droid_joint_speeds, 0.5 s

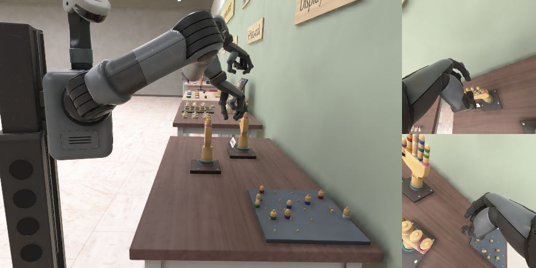R joints 113 52 -93 117 77 -76 99, 554 9 976, -1 1 -100, 99 -14 -1, 20, tips 17 28 124, 25 65 125, 6 65 124, -13 40 67. L joints 98 65 -61 70 -98 85 -151, 660 195 1123, 0 0 -100, -100 -3 0, 14, tips 17 -25 107, 26 -68 110, 6 -44 75, -13 -40 67. Torso joints 510. Base. Camera 130 -974 1156, 29 93 -23, 96 -29 3

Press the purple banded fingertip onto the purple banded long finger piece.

[-0.30, 0.64, -0.17, 0.16, -0.24, 0.61, -0.81, 0.79, 0.000, 0.000, 0.000, 0.000, 0.000, 0.000, 0.000, 0.000, 0.000, 0.000, 0.000, 0.000, 0.00, 0.00, 0.00, 0.00, 0.00, 0.00, 0.00, 0.85, 0.000, 0.000, 0.000, 0.000, 0.000, 0.000, 0.000, 0.000, 0.000, 0.000, 0.000, 0.000, 0.000, 0.000, 0.000, 0.000]
